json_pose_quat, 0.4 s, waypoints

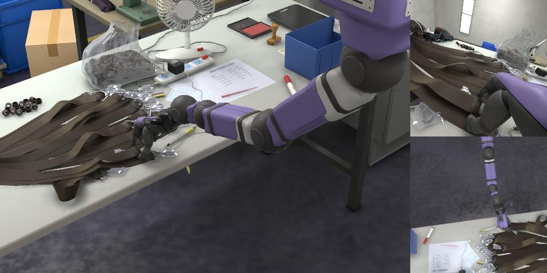R 704 64 19, 14 36 -92, 98 -20 7, 22, tips 15 18 122, 15 75 123, 6 36 87, -9 32 78, -18 32 70. Base. Camera -643 890 1139, 64 -51 -57, -63 -78 -1
{"arm": {"position": [0.704, 0.064, 0.019], "rotation": [0.097, -0.754, -0.627, -0.172], "gripper": 0.022, "thumb": [0.015, 0.018, 0.122], "index": [0.015, 0.075, 0.123], "middle": [0.006, 0.036, 0.087], "ring": [-0.009, 0.032, 0.078], "little": [-0.018, 0.032, 0.070]}, "base": [0.000, 0.000, 0.000]}

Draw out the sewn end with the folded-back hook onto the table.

{"arm": {"rotation": [0.096, -0.753, -0.627, -0.173], "gripper": 0.008, "thumb": [0.016, 0.023, 0.121], "index": [0.016, 0.062, 0.122], "middle": [0.006, 0.034, 0.084], "ring": [-0.009, 0.031, 0.075], "little": [-0.017, 0.032, 0.067]}}
